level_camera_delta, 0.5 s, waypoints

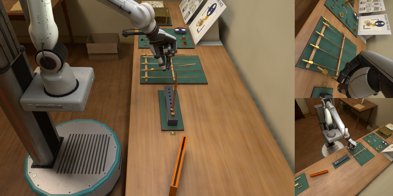R 93 618 922, 27 90 -35, 44 21 88, 0, tips 22 57 176, 34 78 178, 9 77 178, -14 60 79, -31 60 72. Base. Camera 743, 1 67 74, 100 -1 0

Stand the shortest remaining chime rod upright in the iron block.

R527464400454545468500t502514495i498493497m499493497r500500500l501500500 B500500500
